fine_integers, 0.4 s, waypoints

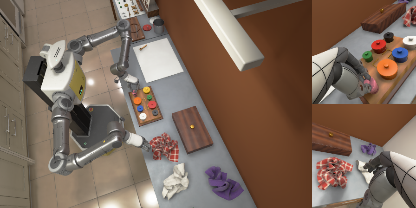R 577 -457 1116, 0 0 -100, 97 -26 0, 104, tips 9 -10 133, 25 112 135, 7 113 135, -11 113 131. L 498 27 938, -1 -21 -98, -100 4 0, 6, tips 16 -36 134, 25 -59 135, 7 -58 135, -12 -46 60. Base. Camera 723 -833 2366, -3 46 -89, 100 1 -3
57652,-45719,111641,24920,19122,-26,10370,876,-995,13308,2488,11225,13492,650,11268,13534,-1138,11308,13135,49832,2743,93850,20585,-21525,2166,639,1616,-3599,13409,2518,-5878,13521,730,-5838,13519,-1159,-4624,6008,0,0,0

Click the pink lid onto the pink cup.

57657,-45804,111602,24925,19119,-28,10370,877,-993,13308,2491,11221,13493,655,11266,13535,-1140,11305,13136,50041,2793,93139,20581,-21524,2172,0,1528,-4571,13102,2445,-5570,13409,658,-5171,13197,-1162,-4627,6000,2,-4,-3
